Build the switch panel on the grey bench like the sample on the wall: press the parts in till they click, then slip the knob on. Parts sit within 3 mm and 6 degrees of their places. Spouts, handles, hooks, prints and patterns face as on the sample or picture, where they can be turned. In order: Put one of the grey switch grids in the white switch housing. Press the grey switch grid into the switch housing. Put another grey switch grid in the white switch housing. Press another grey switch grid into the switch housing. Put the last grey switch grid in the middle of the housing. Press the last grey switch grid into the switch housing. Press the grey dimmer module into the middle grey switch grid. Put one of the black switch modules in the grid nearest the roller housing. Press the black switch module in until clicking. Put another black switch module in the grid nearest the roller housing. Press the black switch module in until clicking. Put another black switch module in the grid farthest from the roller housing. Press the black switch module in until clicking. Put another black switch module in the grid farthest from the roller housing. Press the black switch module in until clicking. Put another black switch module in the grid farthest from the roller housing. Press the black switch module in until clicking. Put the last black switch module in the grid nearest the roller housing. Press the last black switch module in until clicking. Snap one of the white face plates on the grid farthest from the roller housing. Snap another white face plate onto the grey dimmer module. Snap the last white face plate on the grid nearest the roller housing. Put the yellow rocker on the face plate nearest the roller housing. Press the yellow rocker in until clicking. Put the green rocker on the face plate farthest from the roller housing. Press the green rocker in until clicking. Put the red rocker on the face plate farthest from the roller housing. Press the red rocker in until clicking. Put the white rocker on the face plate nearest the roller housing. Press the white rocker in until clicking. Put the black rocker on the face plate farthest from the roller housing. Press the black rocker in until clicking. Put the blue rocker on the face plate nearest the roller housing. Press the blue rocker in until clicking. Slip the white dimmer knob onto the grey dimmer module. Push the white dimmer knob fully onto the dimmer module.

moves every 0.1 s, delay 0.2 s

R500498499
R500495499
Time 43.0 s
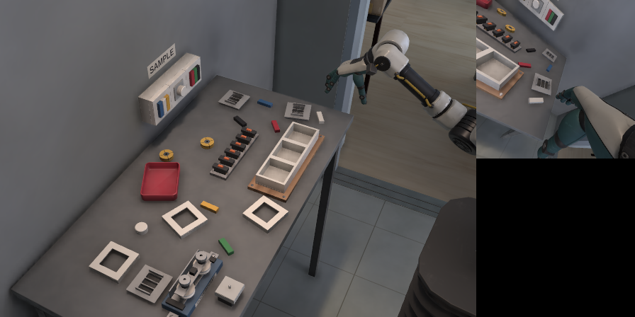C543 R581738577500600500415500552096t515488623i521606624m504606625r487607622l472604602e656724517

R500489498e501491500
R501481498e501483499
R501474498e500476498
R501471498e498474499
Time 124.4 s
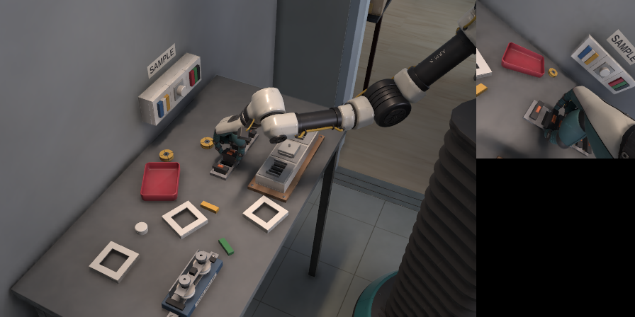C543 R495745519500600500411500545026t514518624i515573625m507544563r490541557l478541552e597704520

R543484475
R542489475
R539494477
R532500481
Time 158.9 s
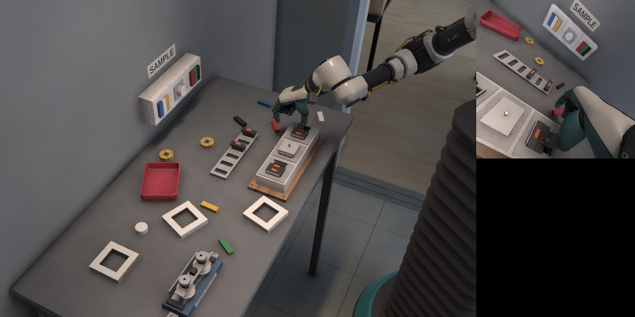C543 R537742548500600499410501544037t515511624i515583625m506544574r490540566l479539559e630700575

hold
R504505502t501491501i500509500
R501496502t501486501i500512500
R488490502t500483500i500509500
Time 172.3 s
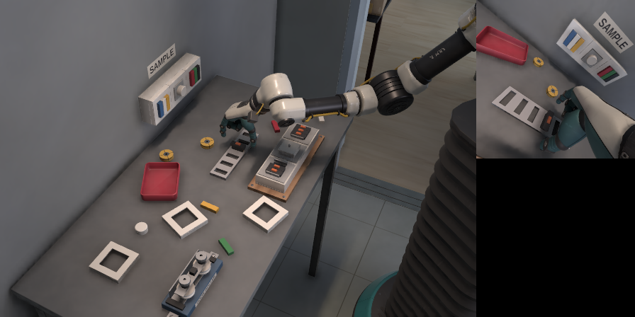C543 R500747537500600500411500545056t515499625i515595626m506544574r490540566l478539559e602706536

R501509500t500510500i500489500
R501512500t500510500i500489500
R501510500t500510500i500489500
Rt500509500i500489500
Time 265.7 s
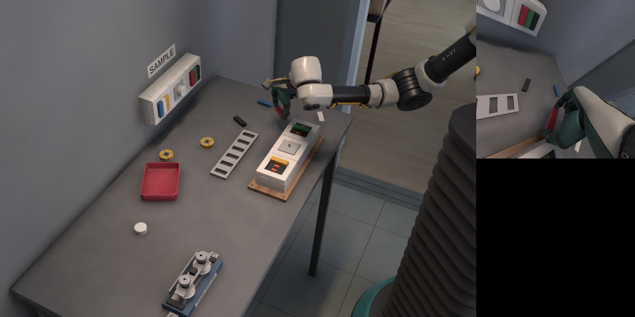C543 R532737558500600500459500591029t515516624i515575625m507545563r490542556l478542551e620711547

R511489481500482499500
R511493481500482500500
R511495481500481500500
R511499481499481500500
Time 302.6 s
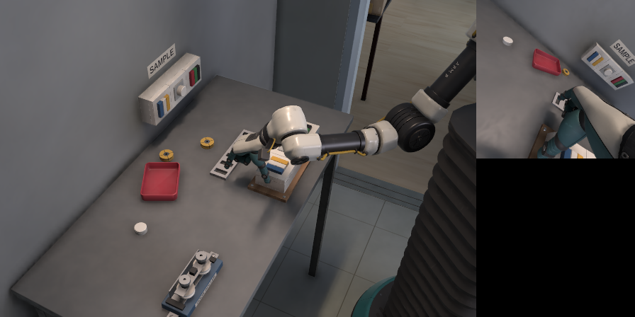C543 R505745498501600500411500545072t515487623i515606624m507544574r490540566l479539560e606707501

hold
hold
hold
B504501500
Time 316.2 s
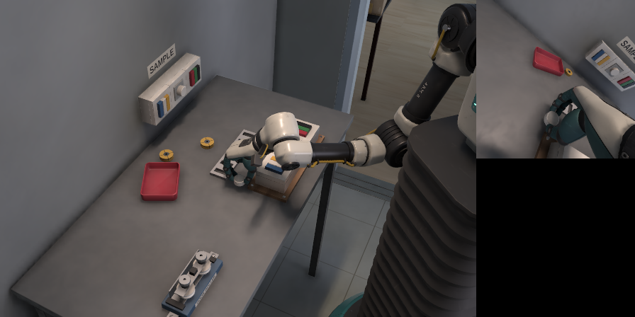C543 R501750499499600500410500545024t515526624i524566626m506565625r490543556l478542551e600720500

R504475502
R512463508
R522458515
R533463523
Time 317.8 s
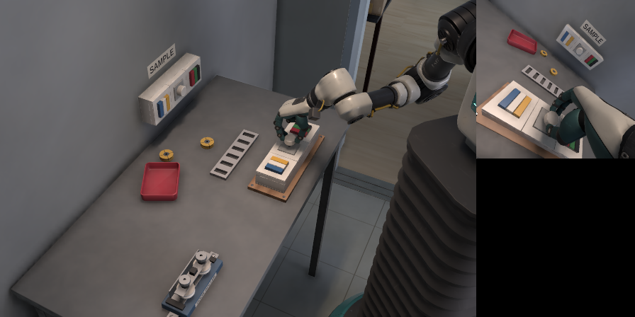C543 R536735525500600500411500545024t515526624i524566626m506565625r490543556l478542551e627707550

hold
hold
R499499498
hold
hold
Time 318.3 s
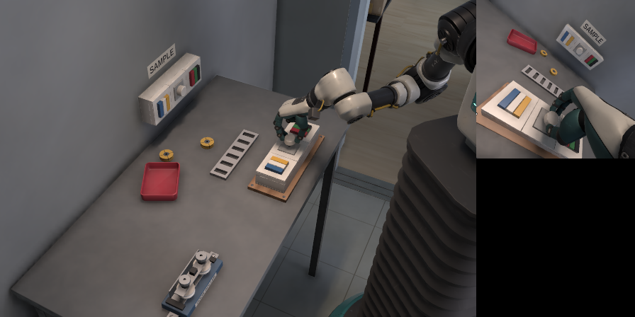C543 R535736525500600500411500545024t515526624i524566626m506565625r490543556l478542551e627707550

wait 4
R500503499
R500507500
R500509500
R500508499
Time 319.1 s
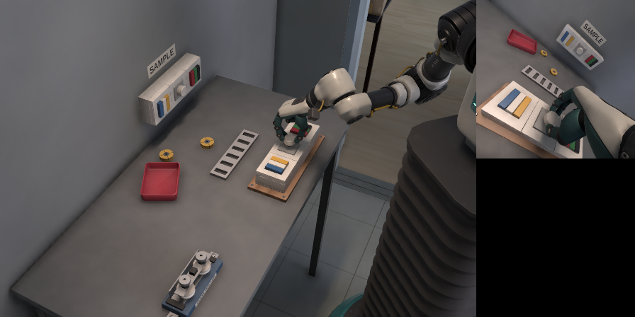C543 R535736525500600500411500545024t515526624i524566626m506565625r490543556l478542551e627707549

R500505498
hold
hold
R500501499t501511497i499491497m500496498
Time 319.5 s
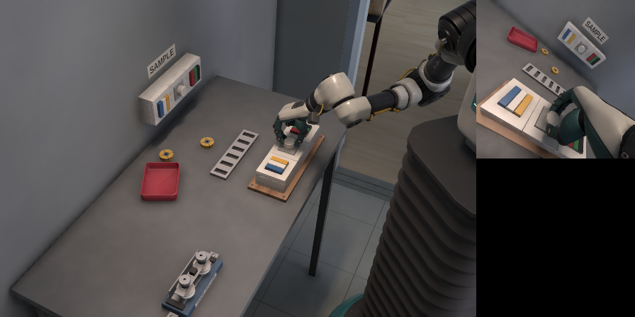C543 R535739525500600500411500545024t515526624i524565626m506565625r490543556l478542551e629708548

R500499499t500504499i500497499m500499499
Rt500499500i500501500m500501500
R500498499t500497500i500504500m500503500
R501490498t500496500i499505500m500505500
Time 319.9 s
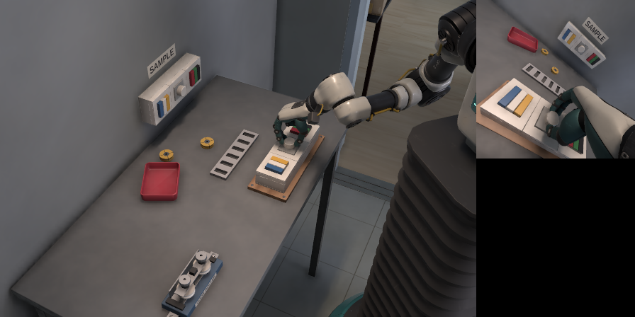C543 R535739525500600500411500545026t515525624i524566626m506566624r490543556l478542551e629708548

R501484497
R501487497t500499500i500504500m500503501r500499502l500499501
R500494497i500502500r500498506l501498505
Rm500501501r500499504l500499504
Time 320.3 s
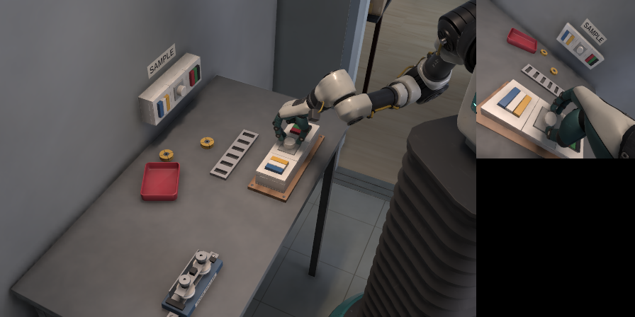C543 R536735525500600500411500545034t515521624i523571626m506570624r490543556l478542551e627707550

Rr500497504l501498504
Rr500498504l501498503
Rt500511501i500487500m500488500r500499505l501499504
hold
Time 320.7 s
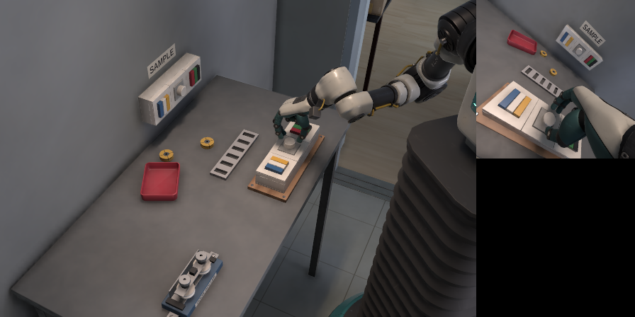C543 R536735525500600500411500545035t515522624i523572626m506572625r490541561l478540555e627707550

Rt500512500i500487499m500488499
Rt500506499
Rt500502499i500498500m500499500
Rt501507498i500497499m500497499r500500499l500500499
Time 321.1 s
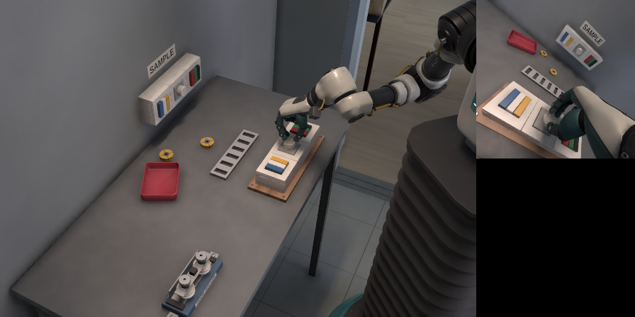C543 R536735525500600500411500545013t515532625i523560626m506560625r490540566l479539559e627707550

Rt500501500i500499500m500499500r500500501l500500501
Rt501506498i499497499m500497499r500500499l500501499
Rt499499501i500501501m500501501r500500501l500500501
Rt500501500i500499500m500499500r500500499l501500500
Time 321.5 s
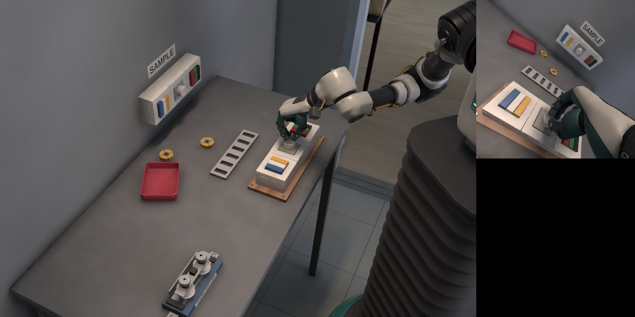C543 R536735525500600500411500545001t516539623i523555625m506556624r490540565l478539559e627707550

Rt500505499i500497499m500497499r500501498l501500498
Rt500498501i500501500m500501500r500500501l501500500
Rm500502501r500500501l500500501
R499500499
hold
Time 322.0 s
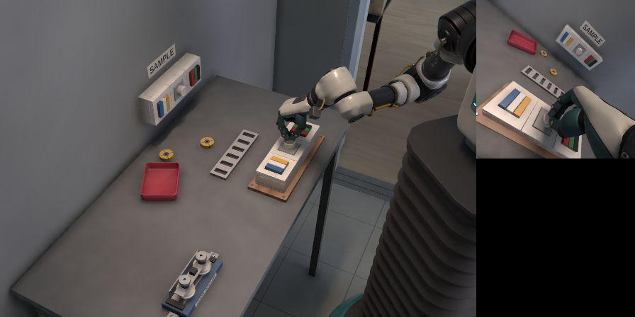C543 R536735525500600500411500545001t515539624i523555625m506555624r490540565l479539559e627707550

R500500498
R500502498
R500506498
R500510499
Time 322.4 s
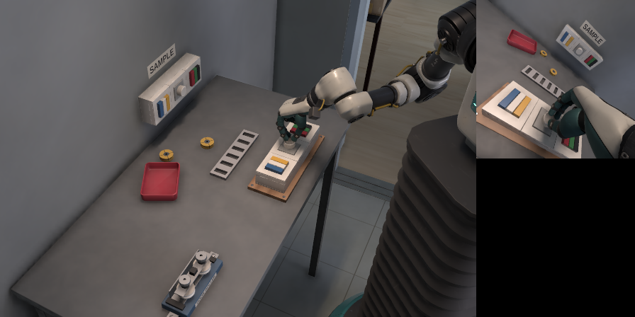C543 R536735525500600500411500545005t515537625i523557625m506557625r490540566l479539560e627707550

R502513500
R502517501i501501500
R503519501t500501500
R503520501t500502499i501502501m500502501
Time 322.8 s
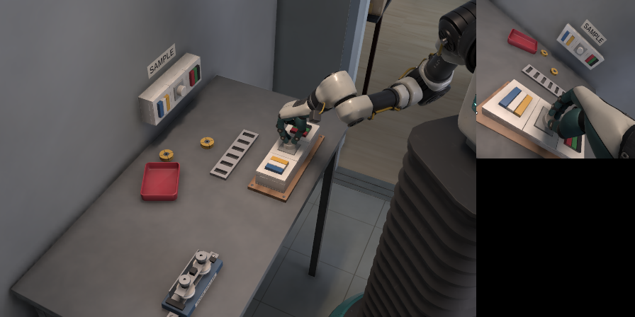C543 R536737525499600500411499545005t515536625i523556625m506556625r490540566l479539560e629708549

R503520502500500497500
Rt500502499m500502501
Rt500503500i501503502m501503502
Rt501505499i500502501m500501501
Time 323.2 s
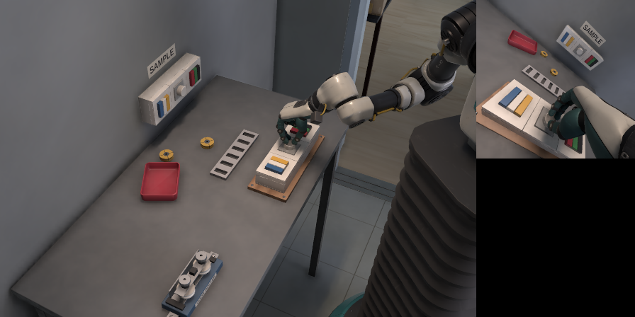C543 R536738525497600500410497544006t515535624i523555624m506555624r490540566l479539560e629708549

R503519502t501507499r500500499l500500499
R503510501t500495501i501512503m500511503
R503498501t500475502i502525504m501525504r499500500l501500500
R504481501t500462501i502536503m500538502r500500501l500500501
R505466499t500464498i500538499m500533500l500500501
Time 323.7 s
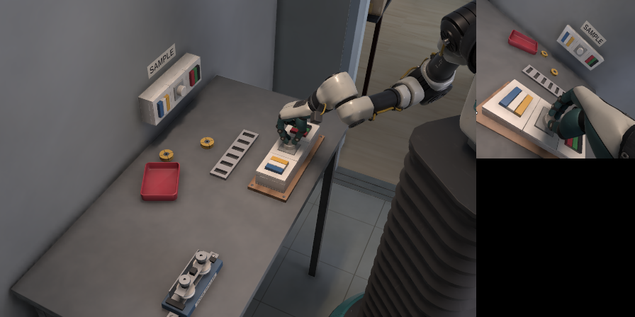C543 R536737525499600500411499545010t515534625i523557625m506559625r490540565l479539559e629707550

R506464496i499523497m500522497
R507474494i499511498m500510498
R504486494
R501494496
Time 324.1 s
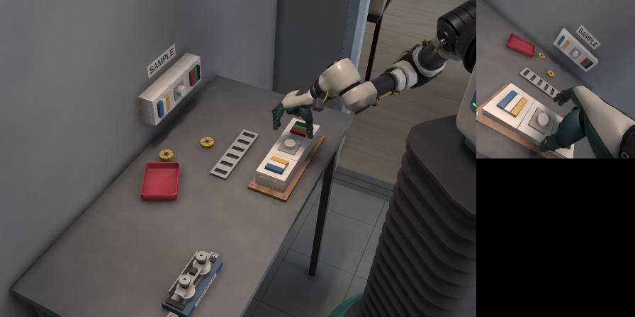C543 R538728526500600500411500545087t515495625i524598626m506597626r490540566l479539560e624699559

Ri500499500
hold
hold
hold
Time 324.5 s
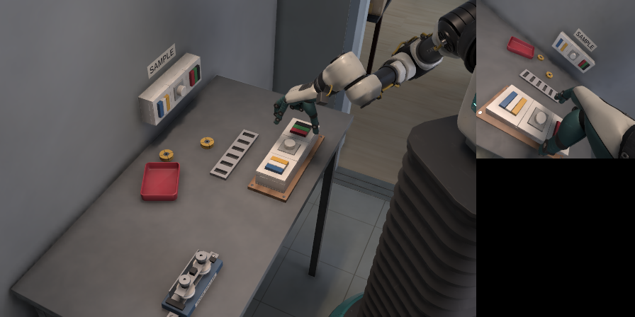C543 R539724525500600500411500545094t515492624i524601626m506601625r490540566l479539560e622696562

hold
R499499496
hold
R499500497
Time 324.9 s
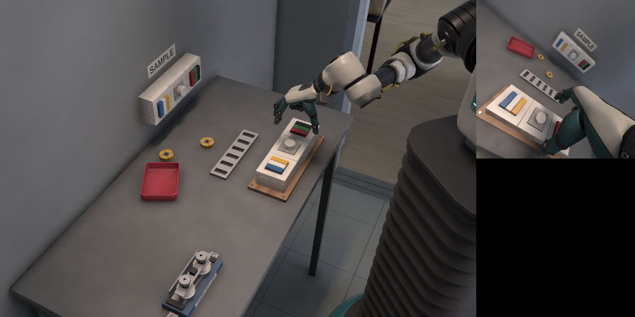C543 R539724525500600500411500545094t515492624i524601626m506601625r490540566l479539560e622696562

hold
hold
hold
hold
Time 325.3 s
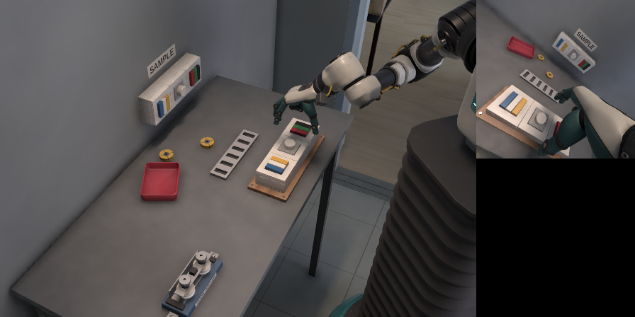C543 R539724524500600500411500545094t515492624i524601626m506601625r490540566l479539560e622698561

hold
hold
hold
hold
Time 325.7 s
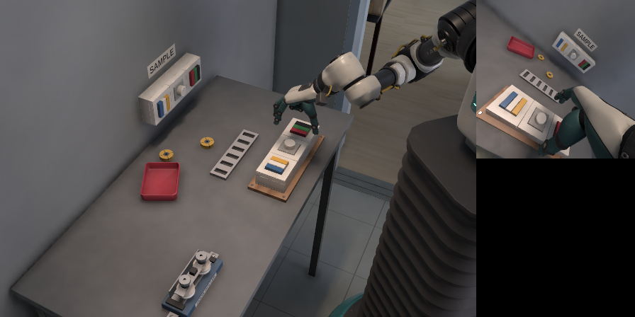C543 R539724525500600500411500545094t515492624i524601626m506601625r490540566l479539560e622698561

done
